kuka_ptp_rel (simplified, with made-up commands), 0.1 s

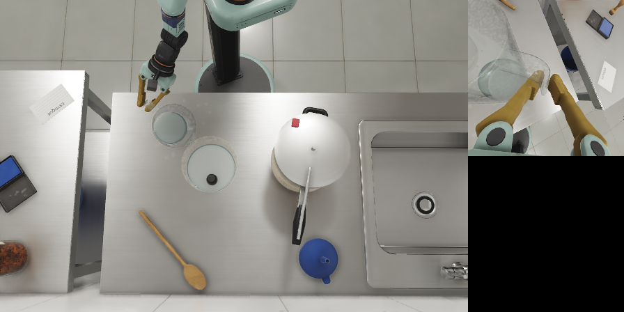R joints 65 43 126 -6 -37 -7, 243 -358 143, 37 -63 -68, -80 -59 11, 9. Torso joints 901. Camera 671 -248 1220, -18 6 -98, 37 93 -1

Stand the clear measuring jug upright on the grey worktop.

PTP_REL {A1 1.55, A2 1.18, A3 -0.72, A4 -3.28, A5 -0.66, A6 2.60}
GRIP(0.0)
